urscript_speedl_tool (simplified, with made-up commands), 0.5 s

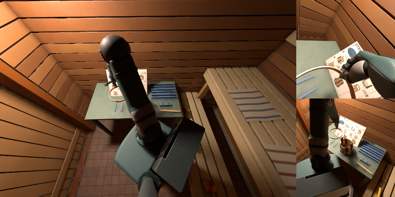R -291 683 590, 2 100 -6, -50 6 86, 0, tips 16 41 124, 23 52 124, 9 52 125. Base. Head -55 56. Camera 1746, 0 83 56, 100 0 0

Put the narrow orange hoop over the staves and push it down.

speedl(in_tool([-0.252, -0.082, 0.002, 0.00, 0.07, 0.53]), a=5)
rq_move(255)
set_thumb([0.000, 0.000, 0.000])
set_index([0.000, 0.000, 0.000])
set_middle([0.000, 0.000, 0.000])
set_base([0.000, 0.000, 0.000])
set_head([0.00, 0.00])
